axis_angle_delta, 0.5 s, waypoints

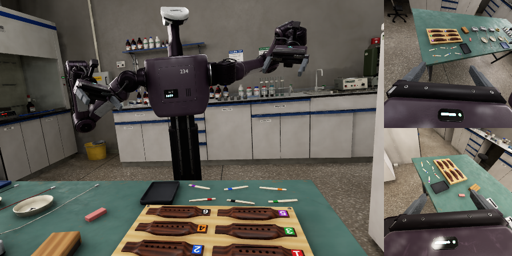R 417 -243 266, 67 57 -48, 73 -61 29, 110. L 378 375 327, 61 -54 -58, -55 -81 18, 110. Camera 1221 40 314, -98 1 -19, 2 100 -8

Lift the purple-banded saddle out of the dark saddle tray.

right position: 2.0 4.4 -2.8; rotation: -0.51 0.86 0.01 6.4; gripper: 3.6
left position: 0.0 0.0 0.0; rotation: 0.07 -0.95 -0.31 0.1
